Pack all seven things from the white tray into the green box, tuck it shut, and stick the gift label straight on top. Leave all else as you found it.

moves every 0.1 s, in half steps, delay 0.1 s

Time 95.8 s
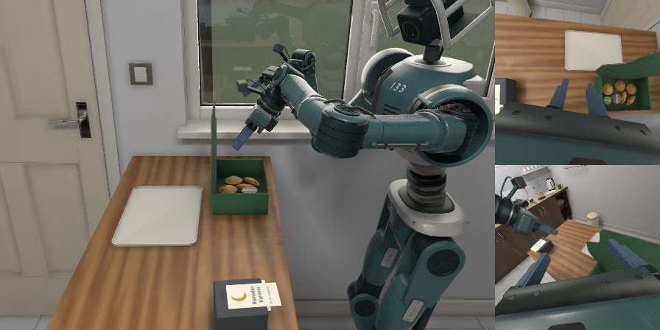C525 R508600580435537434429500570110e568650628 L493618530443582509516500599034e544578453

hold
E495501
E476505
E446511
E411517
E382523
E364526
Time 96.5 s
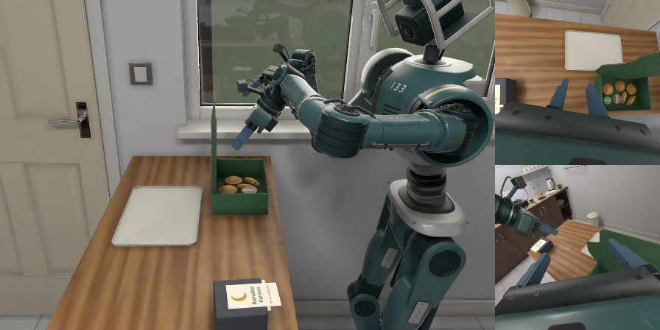C525 R508600580435537434429500570110e568650628 L493618530443582509516500599034e544578453

E360527
E372524
E398520
E434513
hold
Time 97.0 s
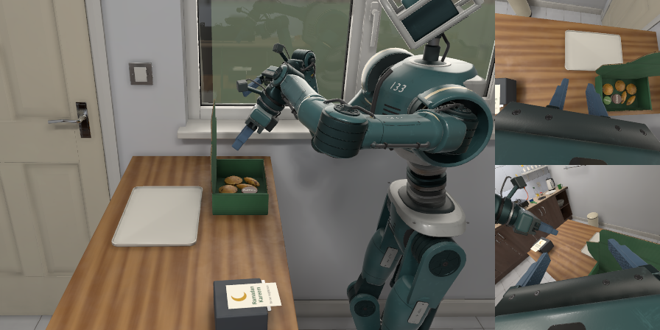C525 R508600580435537434429500570110e568650628 L493618530443582509516500599034e544578453

hold
hold
hold
hold
hold
R487496509501504502500 L492494515504504500500
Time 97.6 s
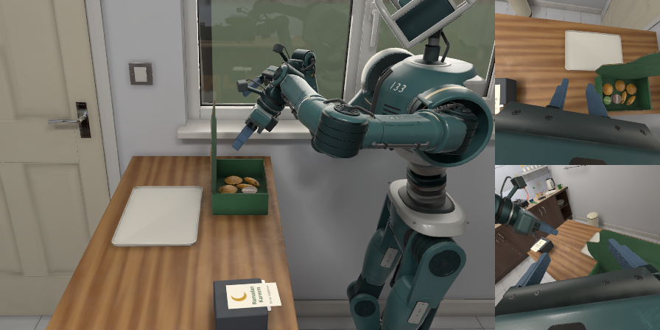C525 R508600580435537434429500570110e568650628 L493618530443582509516500599034e544578453

R469492522504510504497 L482488531509508500500
R445484543508516507500 L468476556517516498500
R428478558511522508500 L457468575523520497500
R417474570515526508500e469462522 L451460587529522499500
R413472577515528508495e469460522 L451456589531524500500
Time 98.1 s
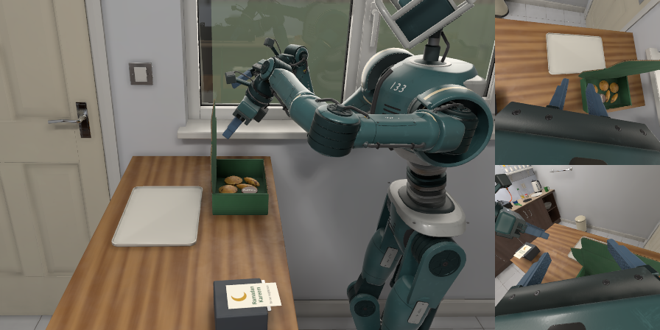C525 R494596592424538448440491580107e563644632 L484612545447579530529484594034e540580460

R414470583518528509500e470456524 L452452584532524502500
R417470586521528507496e471454528 L454450579533520504500
R424468589523526506500e471448528 L455448571536518505500
R426468590524526504496 L457448566538516505500
R430468593527526500500 L457450557538514505500
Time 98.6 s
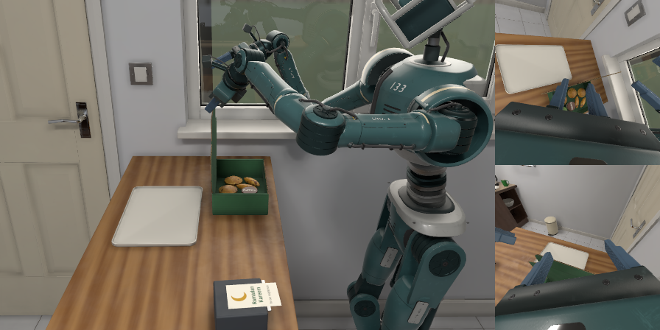C525 R473588614412541474461472588094e555631639 L472599565453564561546458579034e536584471

R434470593530524498496 L456450551538512505503
R441474592533520495500 L452450544539508507500
R446478589534516492495e477436516 L453450537539504507500
R454482579536510487500e481434516 L452452528539500507500
R460490569534506483495e489430523 L449454519539498507500
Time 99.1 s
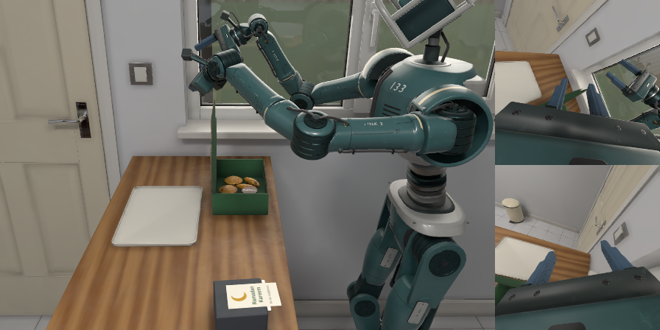C525 R459582635413549500473452583085e550618644 L461588575455540580553440560037e535590479

R468496561533502481500e493434521 L446458509539494507500
R475504553532498480496e494442514 L446464500538490505500
R480512541530494476500e490450503 L444470490538486504500
R486520534527490473496 L442476482538482504500
R490526525524488472500 L441484476534480501500
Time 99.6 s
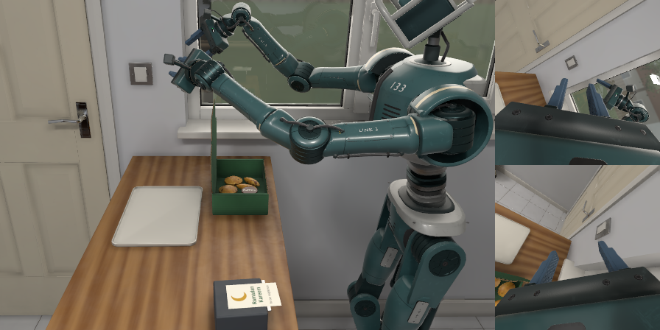C525 R451582649423562515461436566073e548602648 L447579576447509585552425541037e534597488

R494532519522486471496 L440488469533478499500
R499538512519482471500 L440494460532476497500
R504542507514480471496 L442504455531472496500
R508548503512478470500 L444510450528472493500
R512550501509478469496 L446518446525472492500
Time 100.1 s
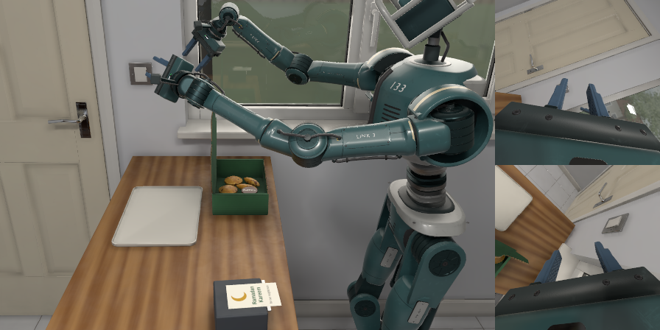C525 R451593653441579515433441545064e545593645 L431578565429487569542413527037e536603495

R514554497505476470500 L448526441524470490500
R517556494501476470497 L451530442522470487503
R521552492500478473500 L459532449520474486500
R520544490499480476500 L466534454516478488500e496480484
R521544489497482477496 L471538456515478486500e491470478
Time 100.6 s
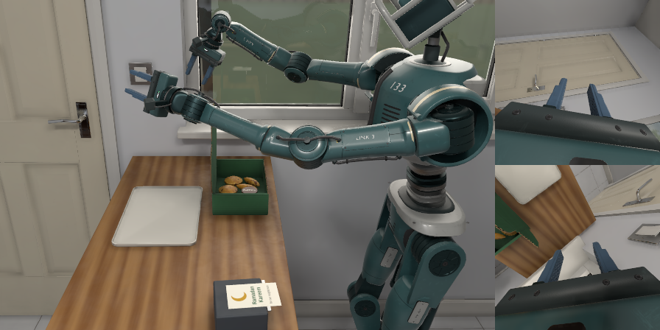C525 R455605651458591508414458529057e544592643 L420585552414484548528406519040e536604496

R525546488495482476500 L472540449514478484500e493466477
R527548487493480477497 L472552444516476479500e494474487
R533552486490478476500 L474562439515474477500
R537554480487476473497 L476564443516476474500
R541554480484476472500 L482568442515476472500
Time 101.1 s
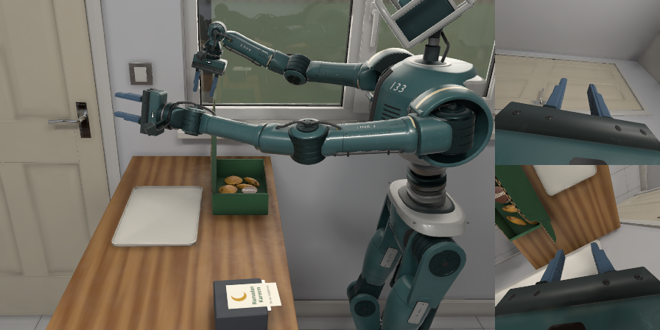C525 R462618648478598497403479514047e543594642 L414597538404493527510401510040e535599492

R542550477482478473500 L488570448516478470500
R538542481485482478500 L494574452515480468500
R530532483487484482500 L498572456517484467500
R520520490 L505574462517486467500
R508506494496496496497 L510572466517486467503
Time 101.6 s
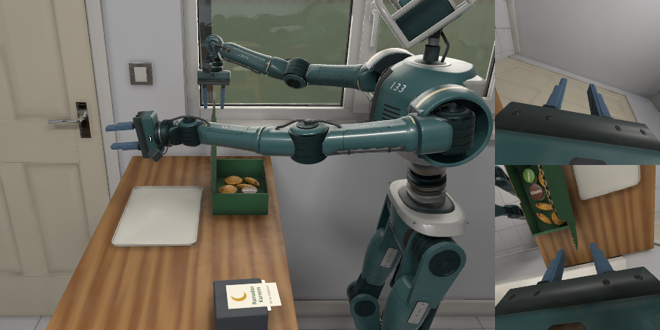C525 R471629643500598481400500498047e542597641 L412617524402519509480402493040e535598489

R502500499499500498497 L516570474518490464500
R498498501500500500500 L520566481518492464500
L525562488518496464500
L529560495518498464500
L533554499521502465500
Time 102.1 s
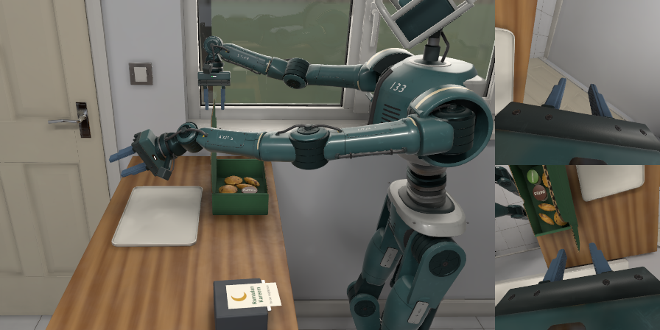C525 R472629643501598481400500497044e542597640 L417632519411545508455414478043e535600487

L535546507520504468500
L525528505513504478500
hold
L501502502
hold
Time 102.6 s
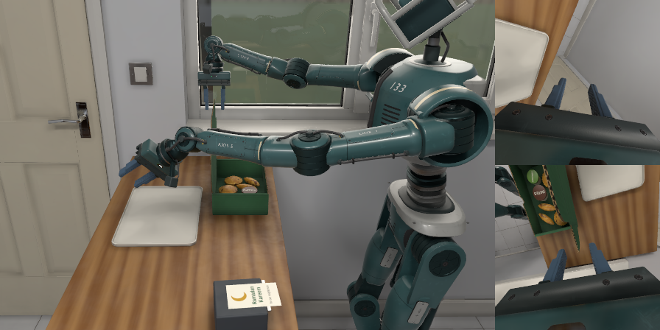C525 R472629643501598481400500497044e542597640 L423640520421559516439427470043e535601483

L503502501502500499500
L517510507508502489500
L534522514515508477500
L547524523521512470500
L551522526521514470500e505506478
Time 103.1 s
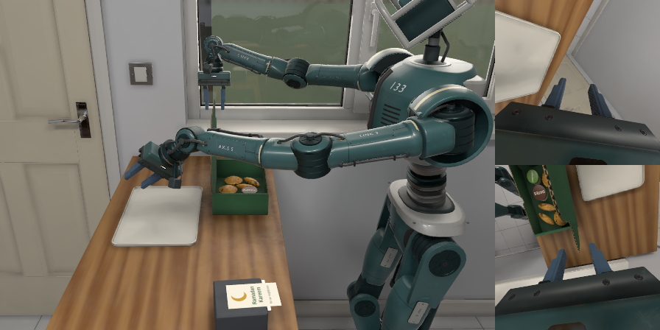C525 R471629643501598481400500497044e542597640 L429644523430567525429439466043e536603480

L555516531522516471500e504506476
L558508531522518471500e507504474
L561502532521520474500
L563496533521522474500
L568492533522524476500
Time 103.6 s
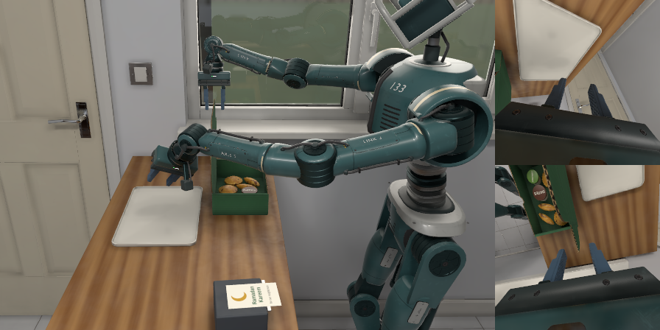C525 R472629643501598481400500497044e542597640 L444646531454575548412465470043e537605474

L571488531522524476500
L575484530522526476500
L576482527520526477500
L579476523520526477500
L579476519518526478500
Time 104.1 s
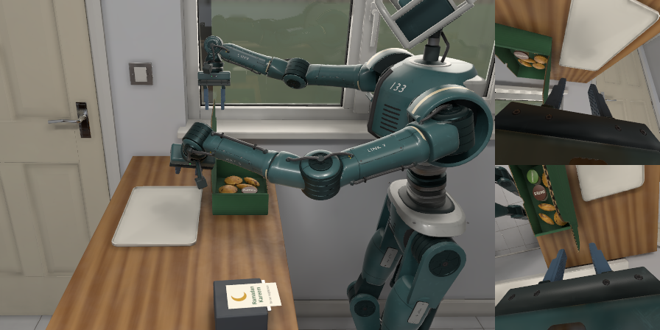C525 R471629643501598481400500497044e542597640 L461642539479571567402486484043e539608469

L566478516515522481500
L550484511513516485500
L528490506507510492500
L511496504503504496500e500494496
L501500502
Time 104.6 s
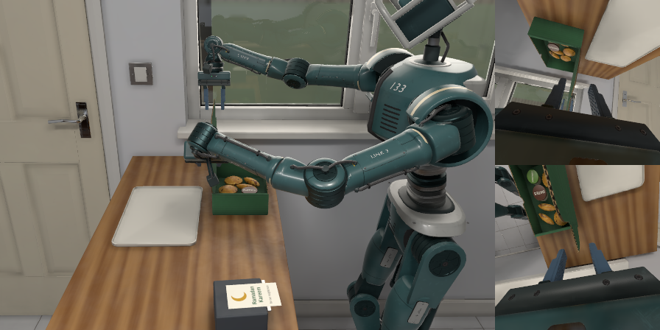C525 R471629643501598481400500497044e542597640 L474637542498564577400500498043e541611466

hold
hold
Re498508492
hold
Re496510487
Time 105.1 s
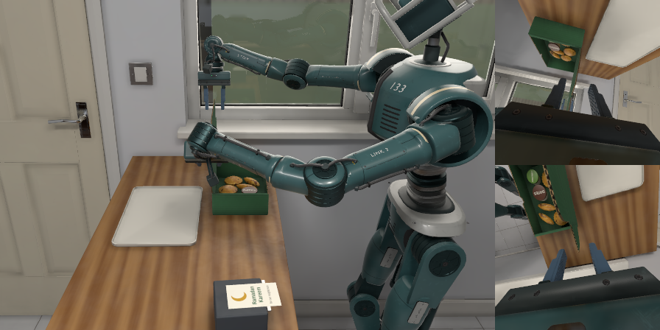C525 R471629643500598481400500497044e542598639 L474638542498564577400500498043e541610465

hold
hold
hold
hold
R500510500 L502510513
R501520502500502500500 L503520523
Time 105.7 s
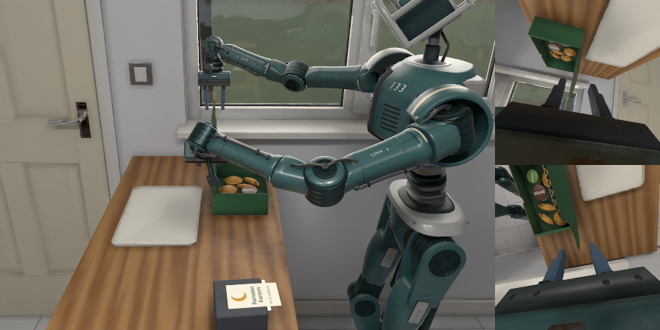C525 R472630643501598481400500497044e541599638 L474638543498564577400500498043e541610466

R502534499 L503532537
R501540497 L501534542
R501542493e510522511 L502536544
R501542493 L501536542
R502536495 L501532538
